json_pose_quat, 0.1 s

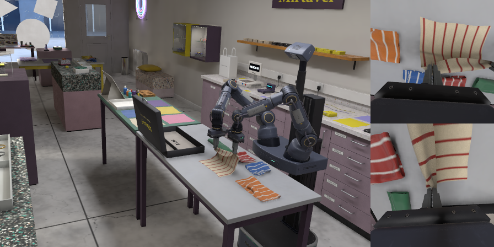R 500 -140 933, 0 1 -100, 100 3 0, 2. L 489 63 974, 0 0 -100, 3 -100 0, 2. Base. Camera 1661 1728 1774, -43 -85 -30, -90 43 4
{"right": {"position": [0.500, -0.140, 0.933], "rotation": [0.003, -0.697, -0.717, -0.001], "gripper": 0.002}, "left": {"position": [0.489, 0.063, 0.974], "rotation": [0.002, 1.000, 0.015, 0.002], "gripper": 0.002}, "base": [0.000, 0.000, 0.000]}

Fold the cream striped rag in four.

{"right": {"position": [0.498, -0.139, 0.934], "rotation": [0.004, -0.696, -0.718, 0.000], "gripper": 0.000}, "left": {"position": [0.486, 0.063, 0.975], "rotation": [0.001, 1.000, 0.015, 0.001], "gripper": 0.000}}
